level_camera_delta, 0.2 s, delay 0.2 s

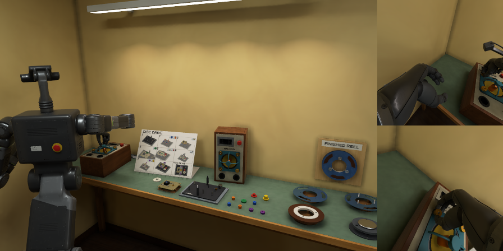R -643 685 2018, 0 100 0, 39 0 92, 13, tips 14 34 123, 24 63 125, 6 62 124, -10 40 63, -21 39 57. L -887 614 1845, 64 71 30, 42 0 -91, 29, tips 15 -25 124, 24 -68 125, 6 -69 126, -10 -40 66, -21 -39 60. Base. Camera 836, -1 26 96, 100 2 0

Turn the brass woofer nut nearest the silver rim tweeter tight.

R499500501500543500487t506530486i496482493m499484492r500501495l500501496 L499500500500500500501t500501500m500500500r500500499l500500500 B500500500
